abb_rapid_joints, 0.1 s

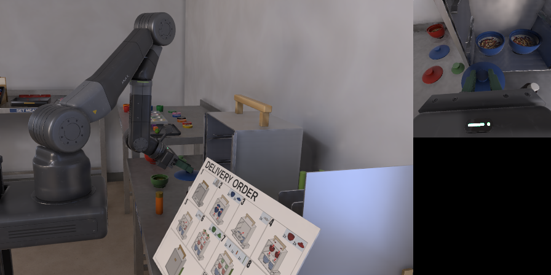R joints -35 59 125 -149 60 2, 464 228 875, 84 4 -54, 4 -100 0, 28. Torso joints 508. Base. Camera 167 -1004 1306, 27 93 -24, 96 -28 3
MoveAbsJ [-34.9,58.5,125.1,-148.9,60.3,2.4], vmax, fine, tool0;
g_MoveTo 27.9;
Set_torso [507.9];
Set_base [0.0,0.0,0.0];

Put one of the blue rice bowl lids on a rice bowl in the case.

MoveAbsJ [-30.3,59.1,124.8,-151.3,60.5,2.4], vmax, fine, tool0;
g_MoveTo 0.0;
Set_base [0.0,-0.2,0.0];
